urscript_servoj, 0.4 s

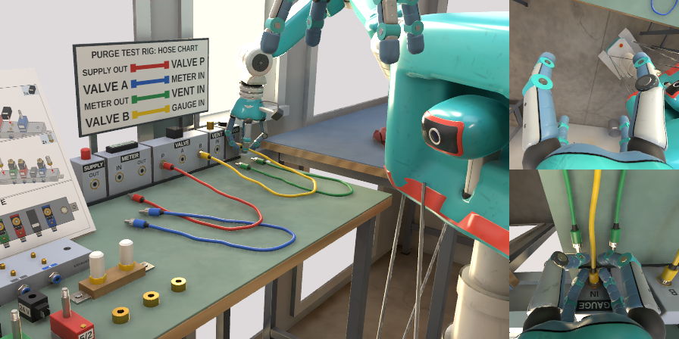R joints 53 123 -87 117 97 -48 20, 248 -604 45, 5 -9 -99, 97 -23 7, 22, tips 0 -17 122, 16 0 122, 0 18 123, -19 0 123. L joints 125 58 -83 98 -52 97 -22, 391 148 357, 0 0 -100, 0 -100 0, 126, tips 0 73 123, 73 0 123, 0 -73 123, -73 0 123. Torso joints 385. Base. Camera 624 591 392, -31 -90 -31, -95 31 3
servoj([0.9170, 2.1449, -1.5264, 2.0465, 1.6889, -0.8345, 0.3491]) # right
rq_move(211) # right
set_thumb([0.000, -0.017, 0.122]) # right
set_index([0.016, 0.000, 0.122]) # right
set_middle([0.000, 0.018, 0.123]) # right
set_ring([-0.019, 0.000, 0.123]) # right
servoj([2.1844, 1.0123, -1.4490, 1.7161, -0.9159, 1.6925, -0.3843]) # left
rq_move(0) # left
set_thumb([0.000, 0.073, 0.123]) # left
set_index([0.073, 0.000, 0.123]) # left
set_middle([0.000, -0.073, 0.123]) # left
set_ring([-0.073, 0.000, 0.123]) # left
set_torso([0.385])
set_base([0.000, 0.000, 0.0000])

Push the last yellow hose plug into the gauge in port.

rq_move(193) # right
set_thumb([0.000, -0.022, 0.123]) # right
set_index([0.023, 0.000, 0.123]) # right
set_middle([0.000, 0.022, 0.124]) # right
set_ring([-0.021, 0.000, 0.123]) # right
set_base([0.000, 0.000, -0.0005])
